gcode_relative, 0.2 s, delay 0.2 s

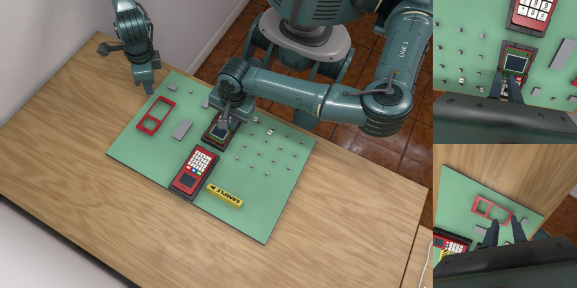R 418 -277 114, 0 0 -100, -77 -64 0, 26. L 381 -42 60, 0 0 -100, 0 -100 0, 14. Base. Camera 791 139 838, -39 -21 -90, -49 87 1

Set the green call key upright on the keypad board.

T2 G91 G1 X-0.3 Y0.1 Z-0.7 A0.0 B0.0 C0.0 S28.6
